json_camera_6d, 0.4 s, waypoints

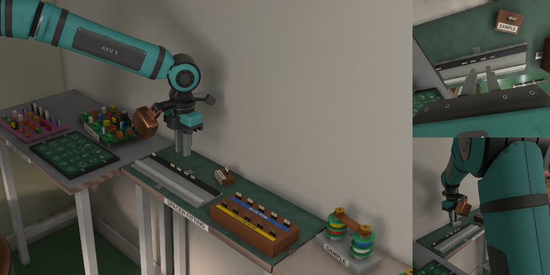R -64 33 1392, -2 89 45, 69 34 -64, 22. Base. Camera 764, 1 -89 -46
{"arm": {"position": [-0.064, 0.033, 1.392], "rotation": [0.728, -0.300, 0.616, 0.685, 0.339, -0.644], "gripper": 0.022}, "base": [0.000, 0.000, 0.000]}

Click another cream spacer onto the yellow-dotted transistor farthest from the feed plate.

{"arm": {"position": [-0.157, 0.014, 1.497], "rotation": [0.729, -0.306, 0.613, 0.685, 0.344, -0.642], "gripper": 0.022}, "base": [0.000, 0.000, 0.000]}
